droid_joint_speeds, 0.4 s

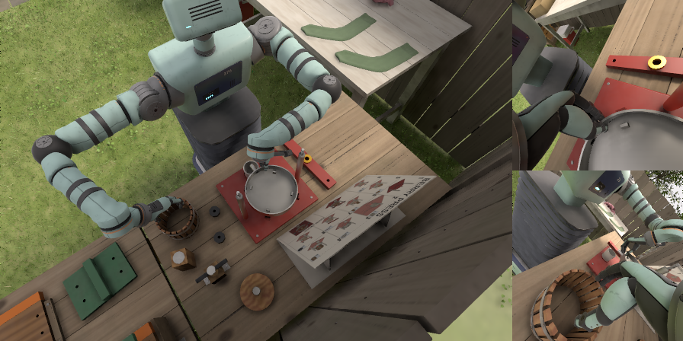R joints 18 101 -7 105 164 -94 -55, 391 -376 136, 0 0 -100, -11 99 0, 64, tips 13 1 104, 18 78 105, 4 78 105. L joints 99 26 -71 92 146 -123 -71, 431 -28 104, 34 -12 -93, 87 -34 36, 0, tips 13 -35 104, 18 -45 105, 4 -46 105. Torso joints 174. Base. Camera 789 -261 966, -38 21 -90, 57 82 -5

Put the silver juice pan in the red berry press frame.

[0.00, 0.00, 0.00, 0.00, 0.00, 0.00, 0.00, 0.20, 0.000, 0.000, 0.000, 0.000, 0.000, 0.000, 0.000, 0.000, 0.000, -0.07, -0.03, -0.02, -0.01, -0.09, 0.01, -0.03, 1.00, 0.000, 0.000, 0.000, 0.000, 0.000, 0.000, 0.000, 0.000, 0.000, 0.000, 0.000, 0.000, 0.000]
